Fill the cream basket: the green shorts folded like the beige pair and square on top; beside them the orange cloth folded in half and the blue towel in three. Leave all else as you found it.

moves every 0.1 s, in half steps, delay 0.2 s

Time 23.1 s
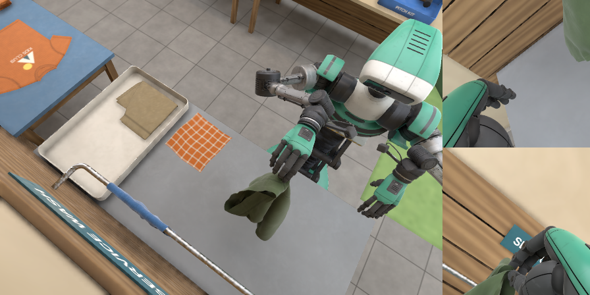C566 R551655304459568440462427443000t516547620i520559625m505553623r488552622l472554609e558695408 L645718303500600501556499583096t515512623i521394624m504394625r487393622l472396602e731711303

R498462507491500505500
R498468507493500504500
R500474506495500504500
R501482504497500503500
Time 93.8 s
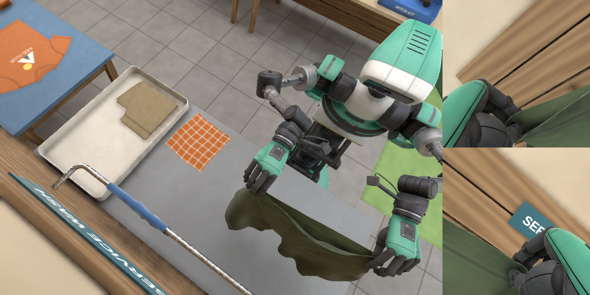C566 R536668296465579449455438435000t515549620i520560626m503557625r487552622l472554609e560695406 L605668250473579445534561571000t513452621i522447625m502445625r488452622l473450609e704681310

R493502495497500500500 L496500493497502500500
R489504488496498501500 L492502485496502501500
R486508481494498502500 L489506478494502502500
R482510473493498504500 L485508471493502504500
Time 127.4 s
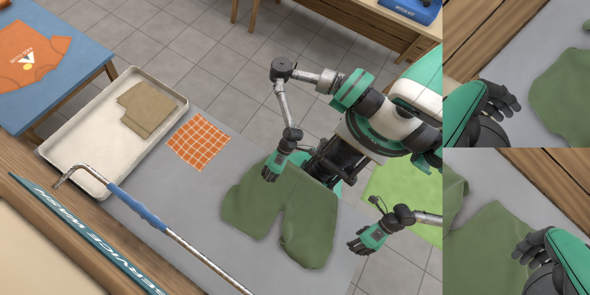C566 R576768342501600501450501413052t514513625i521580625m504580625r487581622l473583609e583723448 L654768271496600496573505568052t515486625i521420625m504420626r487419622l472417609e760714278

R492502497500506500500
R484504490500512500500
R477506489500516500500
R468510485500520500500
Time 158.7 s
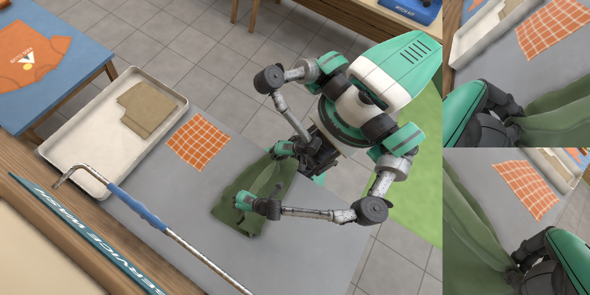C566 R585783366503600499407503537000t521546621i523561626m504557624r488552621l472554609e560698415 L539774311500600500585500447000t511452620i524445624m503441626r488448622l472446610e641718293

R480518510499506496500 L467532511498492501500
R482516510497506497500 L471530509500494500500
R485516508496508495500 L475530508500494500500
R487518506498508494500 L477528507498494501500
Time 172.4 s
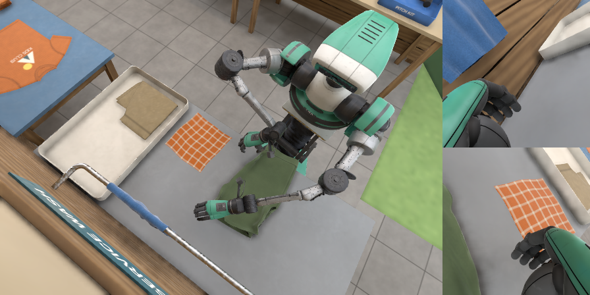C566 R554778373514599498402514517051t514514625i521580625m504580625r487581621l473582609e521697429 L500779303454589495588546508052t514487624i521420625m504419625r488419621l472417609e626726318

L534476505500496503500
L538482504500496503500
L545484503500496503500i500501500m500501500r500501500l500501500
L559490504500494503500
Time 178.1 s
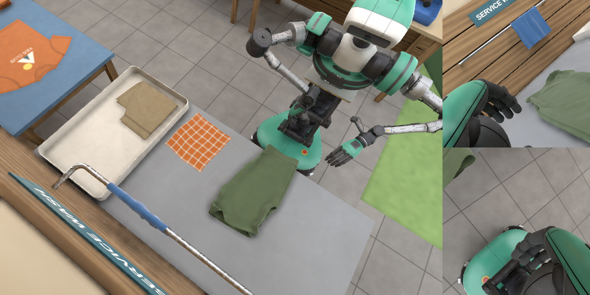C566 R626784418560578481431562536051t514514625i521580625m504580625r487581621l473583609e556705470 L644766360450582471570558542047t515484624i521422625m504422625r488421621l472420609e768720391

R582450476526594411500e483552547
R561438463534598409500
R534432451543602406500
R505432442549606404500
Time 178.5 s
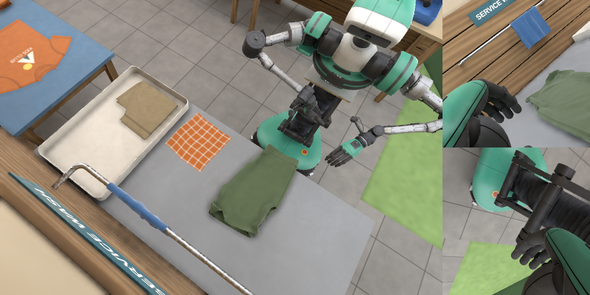C566 R645775413572541444509574566051t514514625i521580625m504580625r487581621l473583609e552715478 L644766360450582471570558542047t515484624i521422625m504422625r488421621l472420609e768720391

R473440436555606402500
R440452435557604402500
R412470439559602403500
R393490448557598407500
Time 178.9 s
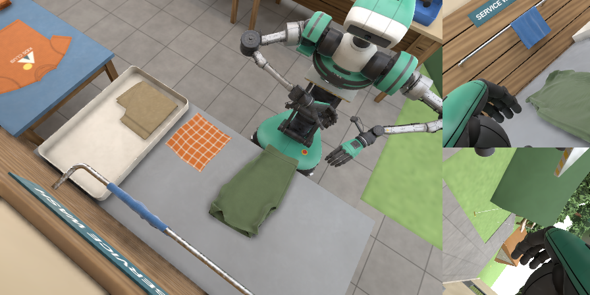C566 R641761398532531410594505535051t514514625i521580625m504580625r487581621l473583609e550727494 L644766360450582471570558542047t515484624i521422625m504422625r488421621l472420609e768720391

R379510462553596411500e506528564
R375526479548592415500e507522563
R374538496542586423500e508514557
R382546511536580431500e507508550
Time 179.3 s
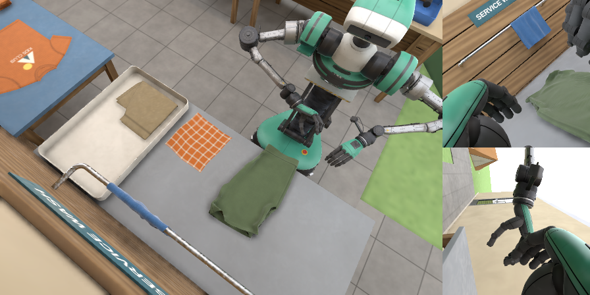C566 R616763390498557418575446461051t514514625i521580625m504580625r487581621l473583609e551731506 L644766360450582471570558542047t515484624i521422625m504422625r488421621l472420609e768720391

R391552521531574441500
R405550528527566449500
R420544533523556459500
R437538534516546470500
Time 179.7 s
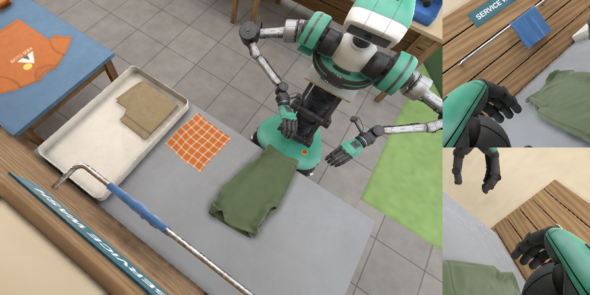C566 R593774395490577437516439422051t514514625i521580625m504580625r487581621l473583609e552732516 L644766360450582471570558542047t515484624i521422625m504422625r488421621l472420609e768720391

R454528527511536479500
R470518518508524488500
R487508509505512493500
hold
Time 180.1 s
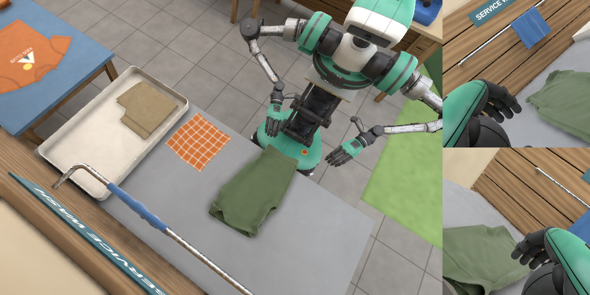C566 R583780401489584447485446417051t514514625i521580625m504580625r487581621l473583609e553732519 L644766360450582471570558542047t515484624i521422625m504422625r488421621l472420609e768720391

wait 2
R500500500
Rt501498500i500502500m500501500r500502500l500502500 Lt500502500i500498500m500498500r500499500l500498500
R500502500 L498502501
R502502499498500501500t500498500m500502500r500502500l500502500 L497506503498500501500t500503500i500497500m500497500r500497500l500498500
R502506499494498502500t500498500i499502500m500502500r500502500 L494512505498500504500l500498500
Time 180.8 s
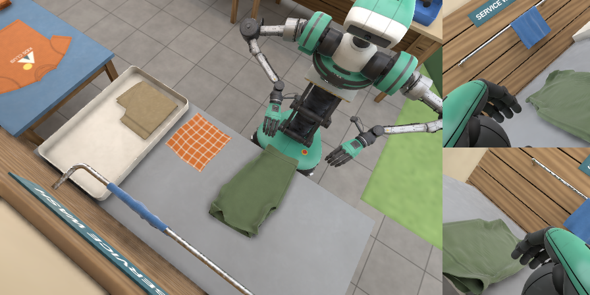C566 R582781401489585448482447417054t515513625i522582625m504581625r487582621l472584609e553732520 L644766360450582471570558542049t515485624i521421625m504421625r488421621l472418609e768720391

R504510499491498502500t500497500m500503500r500502500l500502500 L491518508497500505500t500503500i500498500m500498500r500497500l500498500
R506514498490500501500i500502500r500502500l500502500 L487522509495500507500i500498500m500498500l500498500
R507514496490500501500t500497500i500502500m500502500r500502500l500502500 L485526510495498510500t500502500i500498500m500498500r500498500l500498500
R505518496489500502500i500502500m500502500r500502500l500502500 L482532513494498511500t500503500i500497500m500498500r500497500l501498500
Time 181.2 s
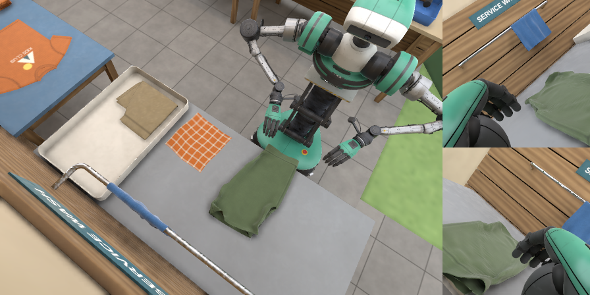C566 R582783401488582444483443420059t515510625i521583625m504584625r487584621l472587609e553734520 L642770361447579469568561541055t515488624i521418625m504418625r488418621l472416609e767724390

R507520496484498503500t500497500i500503500m500503500r500503500l500502500 L481536514494500511500m500498500l501498500
R509522495484498503500 L479538516494500511500t500503500i500497500m500497500r500497500l500497500
R509522495484498503500t500497500i500503500m500503500r500503500l500502499 L479538516492500512500l500498500
R508522493484500503500 L478540517492498512500t500503500i500497500m500497500r500497500l500498500
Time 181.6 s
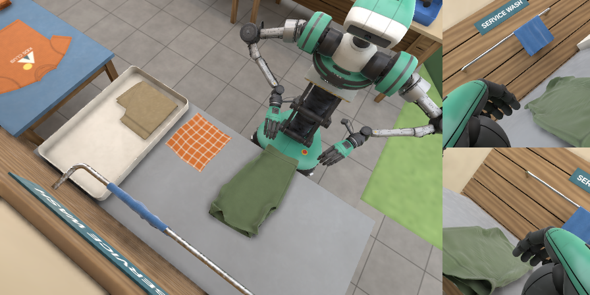C566 R584787400487576436485435426065t515507625i521587625m504587625r487587621l472589609e555739519 L638777364442573465563568538061t515491624i521415625m504415625r488415621l473412609e763732389

R510524494483498502500t500497500i500503500m500503500r500503500l500503499 L475542517492498512500
R510524494483498502500 L475542517492498512500t500503500i500497500m500497500r500497500l500498499
R512526495484498503500t500497500i500503500m500503500r500503500l500505498 L476542518492500512500
R510524494484500503500 L476542518492500512500t500504500i500497500m500497500r500497500l500497499
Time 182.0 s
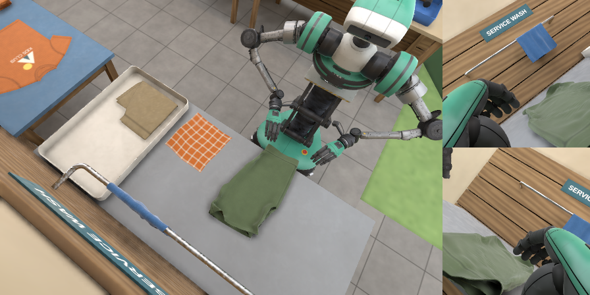C566 R585791398487569428487427433070t515504625i521589626m504590625r487590621l472590609e556743518 L633784367436567461557575535066t515493624i521412625m504413625r488412621l472410609e760741389

R510524494484500503500t500497500i500503500m500502500r500502500l500503499 L476540515494500511500t500503500
R512520492486498502500 L478538517495500510500t500503500i500497500m500497500r500497500l499495498
R512520492489498502500t500497500i500502500m500503500r500503500l499504498 L479534516494498508500t500502500m500497500l500497499
R509518492491500502500 L479530516494498508500t500503500i500497500m500497500r500497500l500497499e471530507
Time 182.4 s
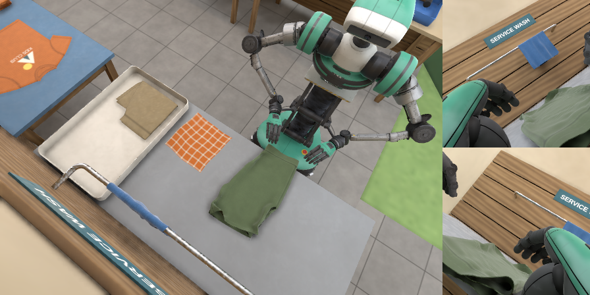C566 R588796396486559420490419442077t515501625i521593626m504592625r487593621l473594608e559751515 L628794371431558458549581531074t515497624i521409625m504409625r488408622l472408608e753755392

R509516492491500502500t500498500i500502500m500503500r500503500l500503499 L479524513495500507500t500503500m500497500l500496498e474524504
R509512492i500502500 L482520510t500503500i500497500m500497500r500497500l500497499
R509510492497498500500 L487518509498500501500l500497499
R506504489 L487510506
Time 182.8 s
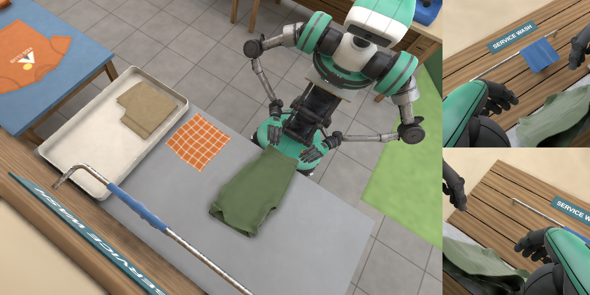C566 R590800394485554417491416447082t515498625i521595626m503596625r487596622l473595607e562755512 L623799374428554456546584528081t515501624i521406626m504405625r488405622l473406607e747761394

R502506485 L483508502
R500504479 L479506494
R497504476 L477506489
R498504473 L476506484
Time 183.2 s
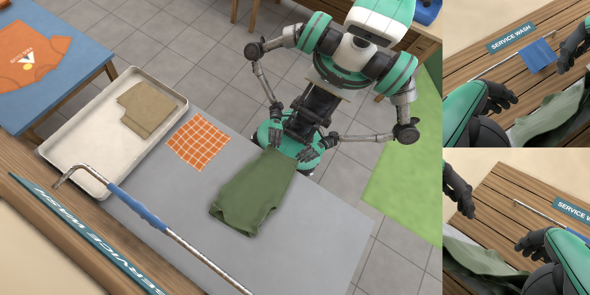C566 R591801391486553416491415448083t515498625i521596626m503596625r487596622l472596606e563757509 L620801375428553455545585528083t515502624i521404626m504404625r488404622l473403606e744764394

R496502471 L474506483
R494502468 L474504480
R494502468 L474502480
R495502473 L477502480
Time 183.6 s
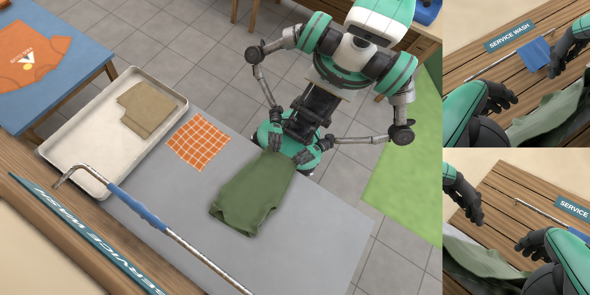C566 R590801386486553417491415447083t515498625i521596626m503596625r487597622l472596606e563759506 L615802372428553455545585528083t515502624i521404626m504404625r488404622l473403606e740766394

R494500478 L481502485
R497500484 L487502488
R496500490 L492500491
R499500496
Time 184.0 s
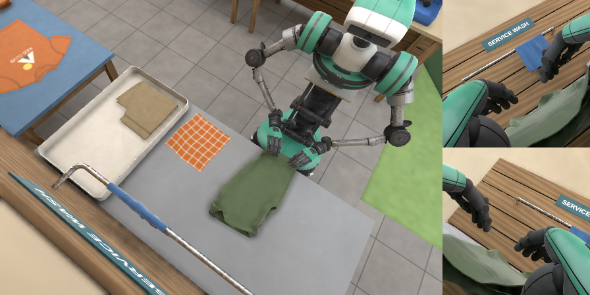C566 R588802380486553417491415448083t515498625i521596626m503596625r487597622l472596606e564760502 L610803368428553455545585528083t515502624i521404626m504404625r488404622l473403606e736767393

hold
L500500500
hold
L500500500501500502500
hold
R500498500t500501500m501499500r500496500l500498501 L501498502t500502500i500498500m500498500r500498500l500499500
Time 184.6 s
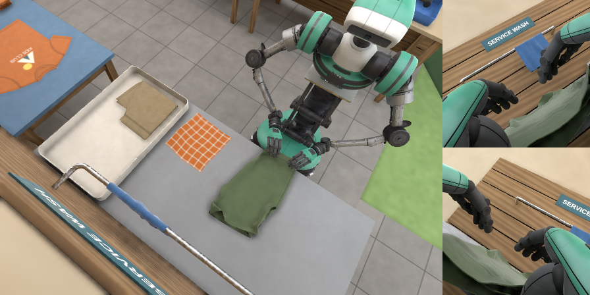C566 R588802379486553417491415447083t515498625i521596626m503596625r487597622l472596606e565761501 L610803367428553455545585528083t515502624i521404626m504404625r488404622l473403606e735767393

Rt500506501i500497501m501498500r500494500l500496502 L504498505
R500494500t501500500i499500500m500499500r500498500l500499501 L508498509t500503500i500497500m500497500r500497500l500498499
R500490500498502501500t500506500i500497500m500498500r500498500l500498501 L512498514
R500488500t500498499i500501499r500502500l500501499 L515496517t500502500i500498500m500497500r500497500l499497498
R501486502t500501500i501500500r500499500l500499500 L516496518
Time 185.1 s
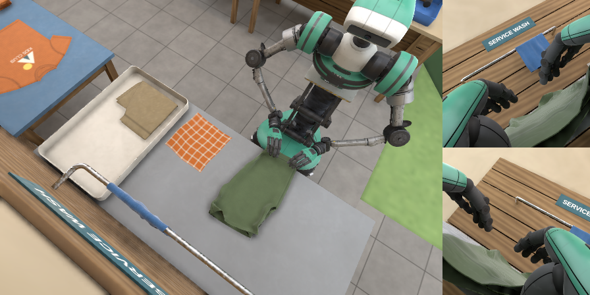C566 R588802379486553417491415447079t515501625i521594626m504595625r487592622l472594608e565760501 L610803368428553455545585528088t515505624i521402626m504402625r487402622l473403606e736767393

R498484501t500508500i500496500m500496500r500496500l500498501 L516496518t500502500i500498500m500497500r500497500l500497498
R498484501t500501500i500499500m500499500r500498500l499501500 L516496515
R500486500t500505500i500497500m500498500r500497500l499501500 L515498514t500502499i500498499m500497500r500497500l499495497
R500488500t500496500i500500499m500501500r500502500l500503499 L509498511
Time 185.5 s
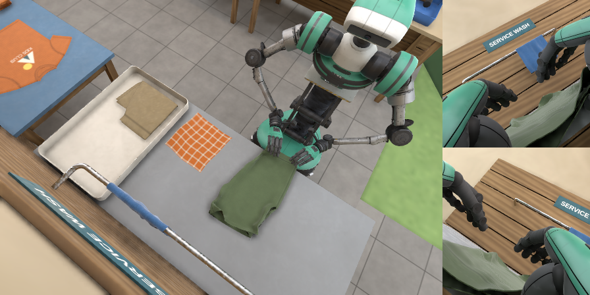C566 R588798380485553416491415448071t515506625i521592626m504591625r487590622l473589609e564760502 L614802372428553455545585528095t515508624i521398625m504398625r487398622l473402606e740766394

R500490500t500499500i500500499m500499500r500499500l500499500 L505500506r500499500
R500492500t500497499i500500499r500502500l500502499 L501506502t500501500
Rt500499500i500497501r500497500l500498501e495494497 L500514500
Rt500507500i500493501m500497500r500494500l500495501 L499518498
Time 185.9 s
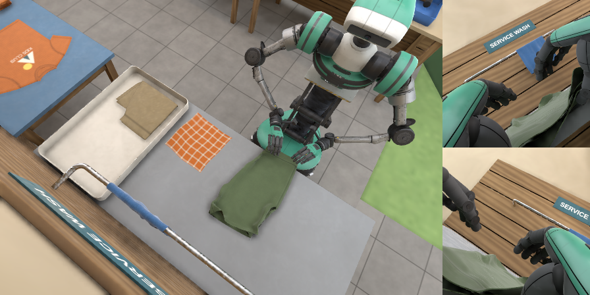C566 R588796379485553416491415448072t515504625i521591625m504591625r487590622l472591609e563759502 L616802374428553455545585528096t515509623i522397625m504396625r487396622l473401605e741766395

R497500500t500501500i500498501m499500500r500498500l500498501 L499520498
R496500498t500507500i500496500m500499500r500497500l500497500 L499516498e490502498
R497500497t500500499i500501500m500498500r500501500l500501500 L497510497e492500497
R497500497t500505500i500498500r500497500l500497500 L495504494e492500497
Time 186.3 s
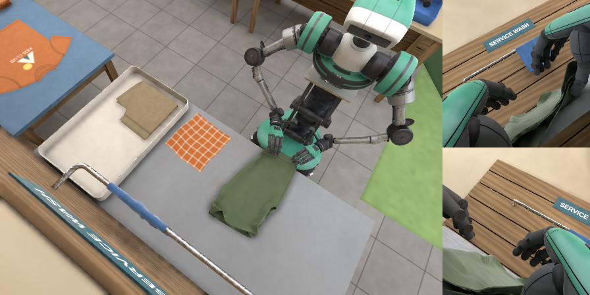C566 R588796379485553416491415448067t515506625i521587626m504590625r487586622l472589609e563758502 L616806373428553456545585528096t515510624i522397624m504396625r487396622l473401605e739767395

R497500497t499500500i500500499r500501500l500501500 L492500491
R497500497t500504500i500499500r500497500l500497500 L488498486
Rt500499500m500498500r500501500l500501500 L483498483
L481498482
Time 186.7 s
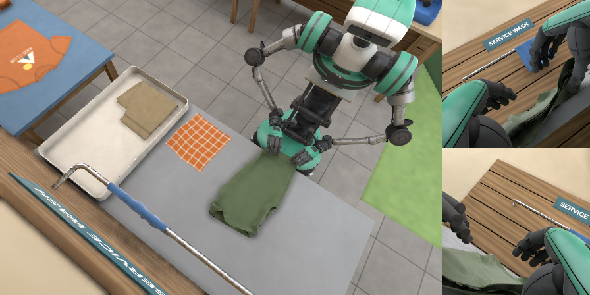C566 R587796379485553416491415448062t515509624i521585625m504587625r487585622l472587610e563758501 L614807372428553455545585528096t515510624i522397624m504396625r487396622l473401605e738767394

L481498482
L483500483
L485500486
L489498491
